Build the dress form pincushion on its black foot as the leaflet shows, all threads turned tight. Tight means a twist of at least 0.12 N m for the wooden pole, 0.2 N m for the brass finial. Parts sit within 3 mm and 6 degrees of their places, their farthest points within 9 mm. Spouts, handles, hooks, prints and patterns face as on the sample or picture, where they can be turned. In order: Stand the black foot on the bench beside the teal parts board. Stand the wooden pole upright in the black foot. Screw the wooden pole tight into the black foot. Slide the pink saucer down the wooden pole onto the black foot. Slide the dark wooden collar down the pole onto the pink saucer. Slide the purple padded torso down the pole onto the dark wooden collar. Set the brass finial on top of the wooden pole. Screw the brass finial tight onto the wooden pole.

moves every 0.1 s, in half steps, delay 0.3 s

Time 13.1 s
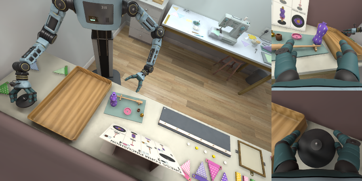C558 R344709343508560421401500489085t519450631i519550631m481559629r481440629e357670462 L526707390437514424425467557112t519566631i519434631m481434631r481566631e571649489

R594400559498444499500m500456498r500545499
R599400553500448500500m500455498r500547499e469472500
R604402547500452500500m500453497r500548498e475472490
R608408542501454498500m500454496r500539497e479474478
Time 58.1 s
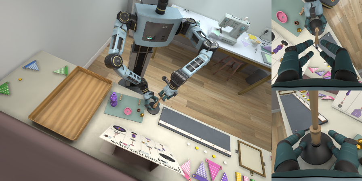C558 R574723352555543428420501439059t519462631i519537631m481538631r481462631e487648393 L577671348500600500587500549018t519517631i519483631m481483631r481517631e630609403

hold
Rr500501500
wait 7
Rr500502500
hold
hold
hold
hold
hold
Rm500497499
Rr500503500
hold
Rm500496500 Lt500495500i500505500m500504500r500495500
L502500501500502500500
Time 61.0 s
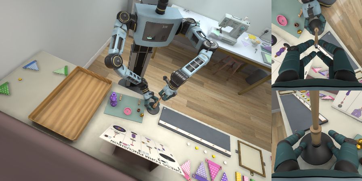C558 R574723352555543428420501439059t519462631i519537631m481538631r481462631e487649393 L576671347500600500593500536009t518511631i519486632m481492631r481507631e629609402

L478500511500648500500r500478487
L482500516500648500500r500479487
Rm500495500 L483500520500648500500
L489500522500648500500
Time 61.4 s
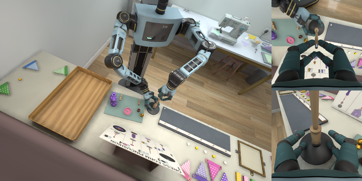C558 R574723352555543428420501439059t519462631i519537631m481538631r481462631e487648393 L573671347500600500595500469004t519509631i519489631m481495630r481505630e627610402

L492500525500648500500
L498500527500648500500
L503500528501648498500
Rr500504499 L507500526501646498500
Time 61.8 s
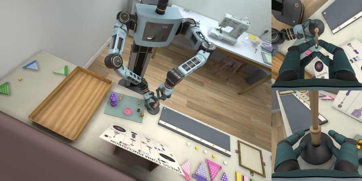C558 R574723352555543428420501439059t519462631i519537631m481538631r481462632e487648393 L571671349500600500543500410004t519509631i519489631m481495630r481505630e627611402

Rm500495499 L512500523501646498500
L516500521502646501500
L520500519502648501500
L524500515500648500500
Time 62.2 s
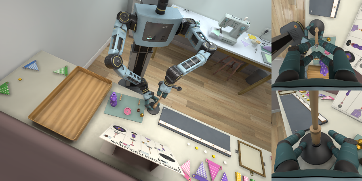C558 R574723352555542428420501439059t519462631i519537631m481538631r481462632e487649393 L570671353500600500473500404004t519510631i519490631m481495630r481505630e629611402

Rm500494500 L526500509500648500500
L527500504500648500500
L527500499501648498500
L526500493501648498500e509496505
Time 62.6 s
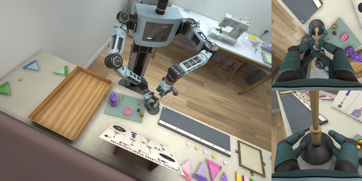C558 R574723352555542428420501439059t519462631i519537631m481538631r481462631e487649393 L573671356500600500407500463004t519510631i519489631m481495630r481505630e633612403

L525500489500646500500
Rm500493500r500504501 L520500485500646500500
L518500481500646500500
L515500479500648500500
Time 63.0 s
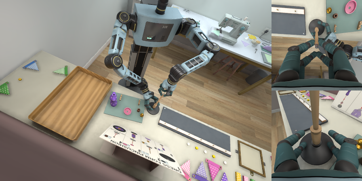C558 R574723352555543428420501439059t519462631i519537631m481538631r481462631e487649393 L576671356500600500410500543004t519509631i519489631m481495630r481505630e636613404

L509500476500648500500
Rm500492500r500503500 L503500477500648500500
L498500477500648500500
L495500481500632500500
